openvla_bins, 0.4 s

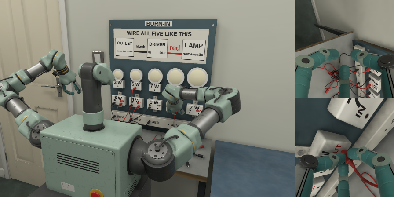R 169 70 1221, 23 41 88, -22 90 -37, 8, tips 0 -7 142, 14 5 146, -14 5 146. L -419 -44 1221, 17 66 73, -8 -73 68, 24, tips 0 20 146, 17 -10 147, -17 -10 147. Base. Camera 583, 2 -96 -28

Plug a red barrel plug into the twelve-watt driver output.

117 115 88 120 141 154 39 128 120 132 130 131 129 125 131 128 128 128 127 128 128 128 43 128 128 128 128 128 128 128 128 128 128 128 128
